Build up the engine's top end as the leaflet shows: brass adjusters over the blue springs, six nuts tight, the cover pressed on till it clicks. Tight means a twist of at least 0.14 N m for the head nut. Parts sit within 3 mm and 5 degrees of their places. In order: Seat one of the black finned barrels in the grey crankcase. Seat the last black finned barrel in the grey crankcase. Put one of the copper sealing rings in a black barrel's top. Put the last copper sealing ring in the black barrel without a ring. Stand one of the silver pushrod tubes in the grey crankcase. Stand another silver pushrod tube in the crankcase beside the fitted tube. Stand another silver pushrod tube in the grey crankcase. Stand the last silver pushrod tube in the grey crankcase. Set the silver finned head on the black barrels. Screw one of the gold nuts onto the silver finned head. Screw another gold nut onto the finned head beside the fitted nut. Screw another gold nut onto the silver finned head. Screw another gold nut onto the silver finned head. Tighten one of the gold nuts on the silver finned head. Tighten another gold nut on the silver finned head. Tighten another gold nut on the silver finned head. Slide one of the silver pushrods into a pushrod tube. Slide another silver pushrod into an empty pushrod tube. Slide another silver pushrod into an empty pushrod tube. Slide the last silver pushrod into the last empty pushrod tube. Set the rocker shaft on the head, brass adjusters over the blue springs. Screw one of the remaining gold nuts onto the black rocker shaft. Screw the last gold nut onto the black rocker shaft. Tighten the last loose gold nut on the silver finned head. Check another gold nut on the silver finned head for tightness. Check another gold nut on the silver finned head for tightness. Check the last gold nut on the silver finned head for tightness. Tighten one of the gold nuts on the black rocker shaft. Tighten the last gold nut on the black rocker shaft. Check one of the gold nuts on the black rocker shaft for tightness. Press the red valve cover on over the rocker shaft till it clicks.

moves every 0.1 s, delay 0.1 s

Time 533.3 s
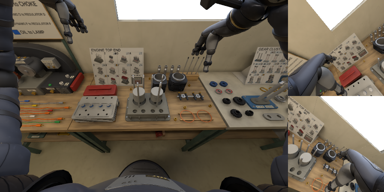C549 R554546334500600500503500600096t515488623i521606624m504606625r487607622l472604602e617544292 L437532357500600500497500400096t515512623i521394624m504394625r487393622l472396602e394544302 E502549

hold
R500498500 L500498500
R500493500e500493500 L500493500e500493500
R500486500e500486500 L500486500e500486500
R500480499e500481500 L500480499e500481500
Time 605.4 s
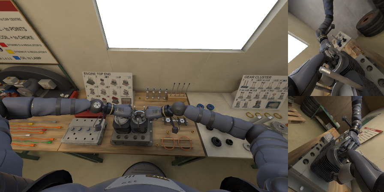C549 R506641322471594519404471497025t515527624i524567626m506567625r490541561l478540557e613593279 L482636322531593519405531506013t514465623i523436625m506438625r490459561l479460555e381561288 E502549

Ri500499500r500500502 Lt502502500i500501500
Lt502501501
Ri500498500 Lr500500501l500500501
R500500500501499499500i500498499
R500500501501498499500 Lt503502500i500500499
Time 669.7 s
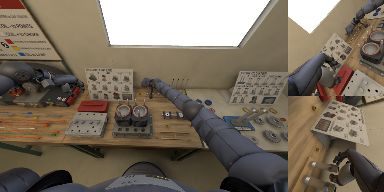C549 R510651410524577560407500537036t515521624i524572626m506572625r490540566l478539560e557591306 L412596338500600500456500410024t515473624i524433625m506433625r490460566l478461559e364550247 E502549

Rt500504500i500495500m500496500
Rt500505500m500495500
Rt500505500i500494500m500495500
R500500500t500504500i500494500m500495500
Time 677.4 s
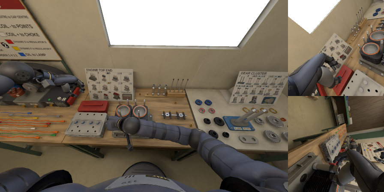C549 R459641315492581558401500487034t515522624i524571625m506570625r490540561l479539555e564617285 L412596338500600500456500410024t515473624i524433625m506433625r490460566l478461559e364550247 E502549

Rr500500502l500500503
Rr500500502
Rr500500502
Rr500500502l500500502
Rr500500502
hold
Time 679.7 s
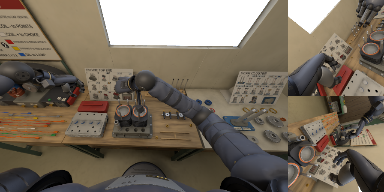C549 R479596344502580560400500504034t515522624i524572626m506571625r490540566l478539560e568596303 L412596338500600500456500410024t515473624i524433625m506433625r490460566l478461559e364550247 E502549

R531500545501507500500
R531501544501507500500
R531502544502506500500
R530506544502506500500m500501500
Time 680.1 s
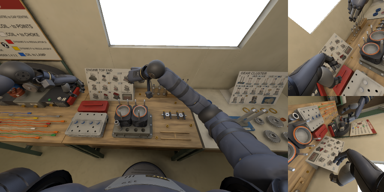C549 R493596364509579560401501513034t515522624i524572626m506571625r490540566l478539560e575593303 L412596338500600500456500410024t515473624i524433625m506433625r490460566l478461559e364550247 E502549

R529514542501507500500
R527522539501506500500
R525531536501505500500
R522537532501505500500
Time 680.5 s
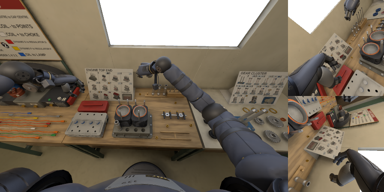C549 R505602382514578561403500522035t515522624i524572626m506572625r490540566l478539560e579592303 L412596338500600500456500410024t515473624i524433625m506433625r490460566l478461559e364550247 E502549

R520541529501505499500
R518543527502505499500i500501499
R517544526502504500500
R517544526501504500500i500501500
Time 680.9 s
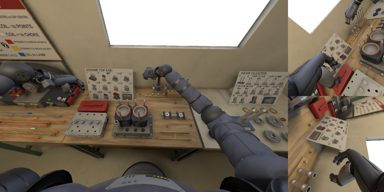C549 R515619396519578560405501530035t515522624i524572625m506572625r490540566l478539560e578595301 L412596338500600500456500410024t515473624i524433625m506433625r490460566l478461559e364550247 E502549

R517543526501504500500
R516541524501504500500
R511534516
R505525508501501500500
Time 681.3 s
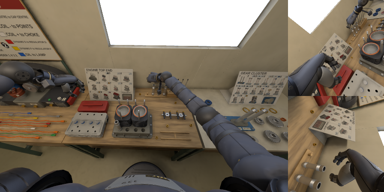C549 R523637407523577559407501536036t515522624i524573625m506572625r490540566l478539560e572596302 L412596338500600500456500410024t515473624i524433625m506433625r490460566l478461559e364550246 E502549

R501513503
hold
R499500499
hold
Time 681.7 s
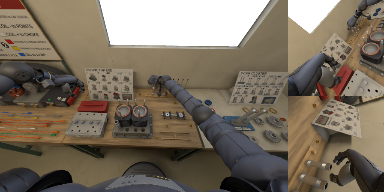C549 R524644409524577560407500537036t515522624i524573625m506572625r490540566l478539560e569597302 L412596338500600500456500410024t515473624i524433625m506433625r490460566l478461559e364550247 E502549

hold
R500500500
hold
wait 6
R500507500
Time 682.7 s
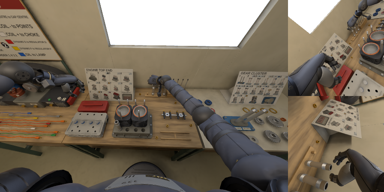C549 R524644409524576560407500537036t515522624i524573625m506572625r490540566l478539560e569597302 L412596338500600500456500410024t515473624i524433625m506433625r490460566l478461559e364550247 E502549

R499515500
R499519500
R500517500
R500510499
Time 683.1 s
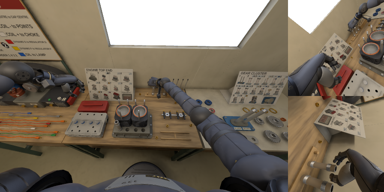C549 R524650409524577560407500537036t515522624i524573625m506572625r490540566l478539560e567597302 L412596338500600500456500410024t515473624i524433625m506433625r490460566l478461559e364550247 E502549

hold
R501500500
Rt500503500i500496500m500496500
Rt500504500i500495500m500495500
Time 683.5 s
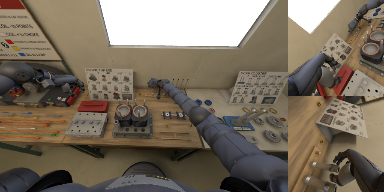C549 R524652409524576560407500537035t515522624i524572625m506572625r490540566l478539560e566598302 L412596338500600500456500410024t515473624i524433625m506433625r490460566l478461559e364550247 E502549

Rt500504500i500495500m500495500
Rt500503500i500495500m500495500
Rt500503500i500495500m500495500
Rt500503500i500495500m500495500
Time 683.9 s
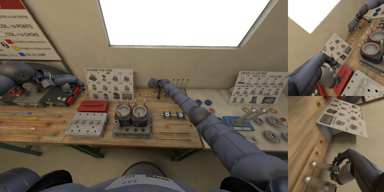C549 R524652409524576560407500537024t515526624i524566626m506565625r490540566l478539560e566598302 L412596338500600500456500410024t515473624i524433625m506433625r490460566l478461559e364550247 E502549

Rt500503500i500494500m500495500
Rt500499500i500499500m500495500
Rt500503499i499498499m500499499
Rt500509498i499497498m500499498r500500498l501500498
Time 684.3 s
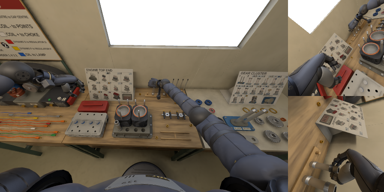C549 R524652409524576560407500536020t515526624i524562626m506560626r490540566l478539560e566598302 L412596338500600500456500410024t515473624i524433625m506433625r490460566l478461559e364550247 E502549

Rt501514497i499494498m500497498r500500497
Rt501513497m500495498r500500497l501501497
Ri499493498m500494498r500500497
Rr500500497l501500497
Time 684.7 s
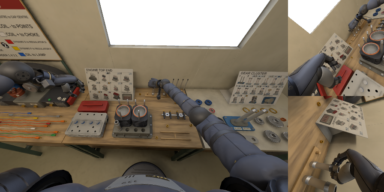C549 R524652409524576560407500537018t515529624i524562625m506561625r490540563l479540557e566598302 L412596338500600500456500410024t515473624i524433625m506433625r490460566l478461559e364550247 E502549

Rr500500497l500500498
Rt501512497r500500497l500500498
Rr500501497l500500498
R500498500
R500489500r500501498l500501498
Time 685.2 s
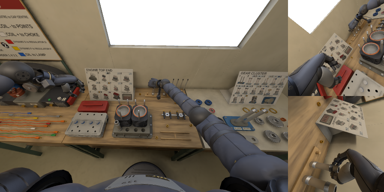C549 R524652409524577560407500537018t515529624i524562625m506561625r490541559l479540554e566598302 L412596338500600500456500410024t515473624i524433625m506433625r490460566l478461559e364550247 E502549

R500479499
R501475491500499500500
R502476480500496500500r499501499l500501499
R504477466499493500500
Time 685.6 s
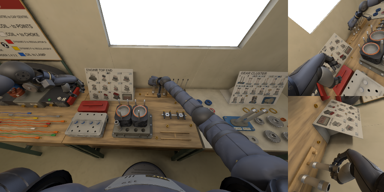C549 R524644408523576560407500536018t515529624i524562625m506561625r490541557l478541552e570598301 L412596338500600500456500410024t515473624i524433625m506433625r490460566l478461559e364550246 E502549

R505478455499491500500
R505481449499490500500
R504484447499489500500
R503486447499489501500
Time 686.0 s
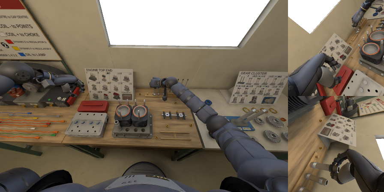C549 R525635390516577562403501524018t515529624i524562625m506561625r490542556l478542551e587602292 L412596338500600500456500410024t515473624i524433625m506433625r490460566l478461559e363550247 E502549

R502489447499489500500
R501493446498489500500
R501496445498489500500
R500499445499490500500
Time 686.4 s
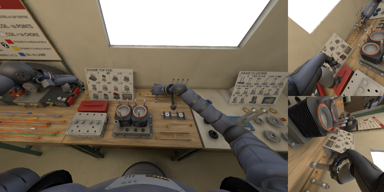C549 R526630367506577563400501508018t515529624i524562625m506561625r490542556l478542551e602603281 L412596338500600500456500410024t515473624i524433625m506433625r490460566l478461559e364550247 E502549

R500501446499490500500
R499502446498489501500
R499502445498489501500
R499503445499490500500
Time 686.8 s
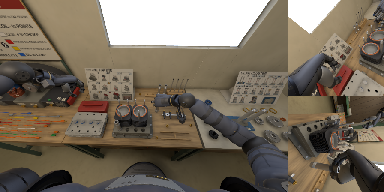C549 R526630344496578563400501493018t515529624i524562625m506561625r490542556l478542551e613602270 L412596338500600500456500410024t515473624i524433625m506433625r490460566l478461559e364550247 E502549

R497503446499490500500
R489503449499489500500
R479502454499489500500
R464501469499491500500
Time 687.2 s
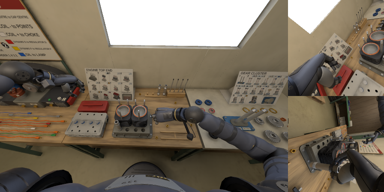C549 R523631321487578561403501478018t515529624i524562625m506561625r490542556l478542551e620599260 L412596338500600500456500410024t515473624i524433625m506433625r490460566l478461559e363550247 E502549

R453500485499493500500
R447500495499495500500
R445500501499496500500e449528526
R445500502500496500500e447524525
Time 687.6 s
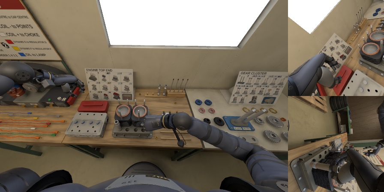C549 R507632312481579558405501468018t515529624i524562625m506561625r490542556l478542551e607609266 L412596338500600500456500410024t515473624i524433625m506433625r490460566l478461559e363550247 E502549

R448499502500496500500e450517523
R455500502500497501500t502513496r500501499
R462502503500498501500
R471504504
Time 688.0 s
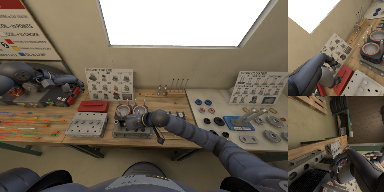C549 R482632313477579557407501462018t515529624i524562625m506561625r490542556l478542551e586617276 L412596338500600500456500410024t515473624i524433625m506433625r490460566l478461559e364550247 E502549

R479504505500499500500
R489503502
R497501500
hold
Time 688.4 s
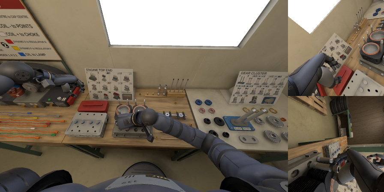C549 R472634314477579556408501461018t516529624i524562625m506561625r490543556l478542551e577618279 L412596338500600500456500410024t515473624i524433625m506433625r490460566l478461559e364550246 E502549

hold
hold
hold
hold
R500505500
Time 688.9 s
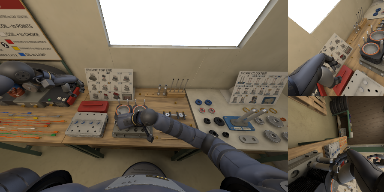C549 R472634314476579556408500461018t516529624i524562625m506561625r490543556l478542551e577618279 L412596338500600500456500410024t515473624i524433625m506433625r490460566l478461559e364550247 E502549

R501510500499500501500
R501511500
R500510500
R500510500
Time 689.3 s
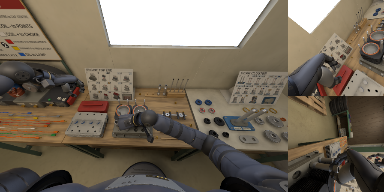C549 R473637314476580555408499461018t516529624i524562625m506561625r490543556l478542551e578619277 L412596338500600500456500410024t515473624i524433625m506433625r490460566l478461559e364550247 E502549

R500509499
R500505499
hold
hold
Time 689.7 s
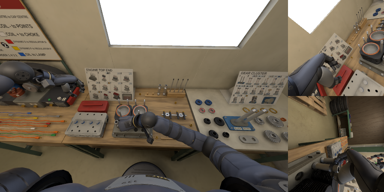C549 R472640314476580556408499461017t516529624i524562625m506561625r490543556l478542551e578620276 L412596338500600500456500410024t515473624i524433625m506433625r490460566l478461559e364550247 E502549

hold
R500501500
hold
R501501500
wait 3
R500501500t501506499i500497499m500497499
Rt501500500i500499500m500499500
Rt500499500i500501500m500502500
Rt500498500i500503500m500503500
Rt500497500i500504500m500504500
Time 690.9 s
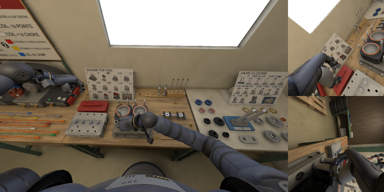C549 R473641314476580555408499461021t515527624i524563625m506562625r490543556l478542551e578620276 L412596338500600500456500410024t515473624i524433625m506433625r490460566l478461559e364550247 E502549

Rt500495500i500507500m500507500r500499502l500499501
Rt500497500m500506500r500498506l500499503
Rr500498506
Rm500502500r500497504l501499506
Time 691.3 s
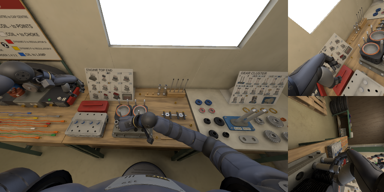C549 R473641314476580555408499461032t515523624i524570625m506570625r490541560l478541553e578620276 L412596338500600500456500410024t515473624i524433625m506433625r490460566l478461559e364550247 E502549

Rr500500504
Rl500500503
Rr500501503l500500502
hold
